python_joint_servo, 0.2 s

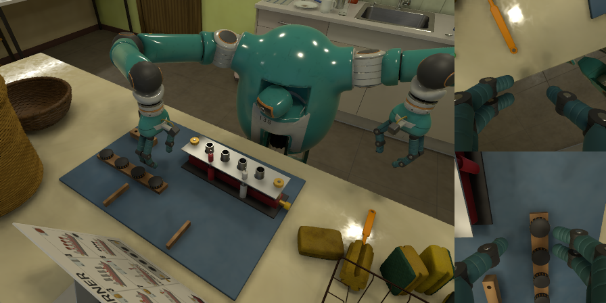R joints 89 74 -60 101 -81 98 -117, 473 -279 139, 1 1 -100, 96 -26 1, 52, tips 0 -35 146, 12 34 147, -12 34 147. L joints 114 102 -81 129 -63 93 -78, 318 313 190, -1 0 -100, -64 -77 1, 37, tips 0 28 146, 12 -27 147, -12 -26 146. Torso joints 469. Base. Camera 970 66 683, -71 -21 -67, -31 95 2
right.servo_j([1.555, 1.294, -1.044, 1.754, -1.417, 1.710, -2.040])
right.gripper.move(0.052)
right.move_thumb(0.000, -0.035, 0.146)
right.move_index(0.012, 0.034, 0.147)
right.move_middle(-0.012, 0.034, 0.147)
left.servo_j([1.986, 1.779, -1.409, 2.251, -1.107, 1.627, -1.360])
left.gripper.move(0.037)
left.move_thumb(0.000, 0.028, 0.146)
left.move_index(0.012, -0.027, 0.147)
left.move_middle(-0.012, -0.026, 0.146)
torso.move(0.469)
base.move(0.000, 0.000, 0.000)

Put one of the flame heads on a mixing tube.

right.servo_j([1.505, 1.303, -1.103, 1.735, -1.459, 1.625, -2.112])
left.move_index(0.012, -0.027, 0.146)
